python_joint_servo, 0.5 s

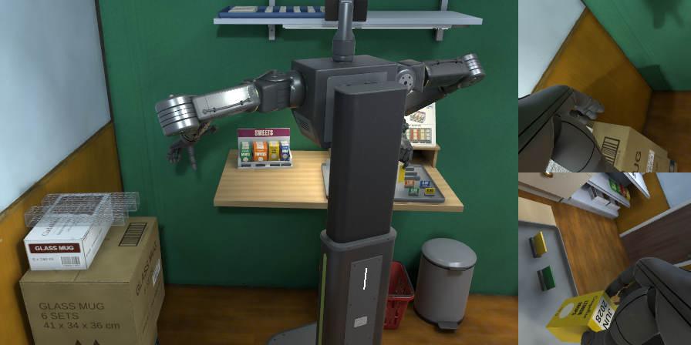R joints 1 94 -44 128 96 -80 -159, 173 -349 126, -2 26 -97, -99 -10 0, 25, tips 12 13 105, 12 65 105, 5 38 53, -8 35 48, -18 35 43. L joints 94 109 -121 134 32 -54 72, 342 429 181, 0 0 -100, -90 -43 0, 81, tips 13 10 103, 18 -89 104, 3 -90 105, -11 -90 102, -24 -88 86. Torso joints 839. Base. Camera -1158 724 802, 86 -33 -40, -36 -93 0
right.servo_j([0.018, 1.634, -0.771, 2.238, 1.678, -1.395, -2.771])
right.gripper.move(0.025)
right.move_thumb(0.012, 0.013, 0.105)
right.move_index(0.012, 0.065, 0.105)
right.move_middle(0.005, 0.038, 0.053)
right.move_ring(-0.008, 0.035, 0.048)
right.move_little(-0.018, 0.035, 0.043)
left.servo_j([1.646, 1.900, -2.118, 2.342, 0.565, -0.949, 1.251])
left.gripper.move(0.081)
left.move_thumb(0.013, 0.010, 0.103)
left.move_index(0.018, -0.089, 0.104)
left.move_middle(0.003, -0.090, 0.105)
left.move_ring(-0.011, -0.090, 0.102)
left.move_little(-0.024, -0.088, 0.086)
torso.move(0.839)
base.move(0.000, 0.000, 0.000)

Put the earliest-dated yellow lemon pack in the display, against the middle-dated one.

right.servo_j([0.159, 1.397, -0.642, 2.332, 1.777, -1.333, -2.118])
right.gripper.move(0.010)
right.move_thumb(0.013, 0.027, 0.102)
right.move_index(0.014, 0.050, 0.103)
right.move_ring(-0.008, 0.034, 0.048)
left.servo_j([1.646, 1.900, -2.117, 2.341, 0.566, -0.949, 1.250])
